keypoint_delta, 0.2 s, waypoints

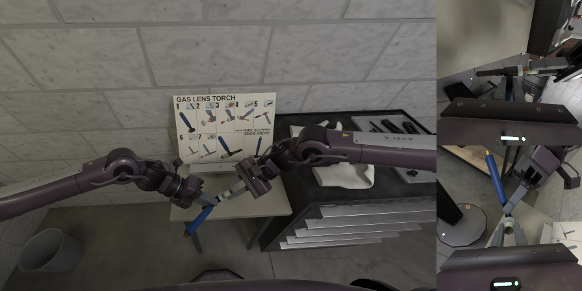R 36 508 249, -69 71 -15, -51 -33 80, 20. L -20 530 222, 77 63 -10, 63 -77 1, 13. Base. Camera 652, 0 75 66, 100 0 0

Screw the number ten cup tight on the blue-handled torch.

R498503499490493516510506484 L500499500492510500507491500 B500500500
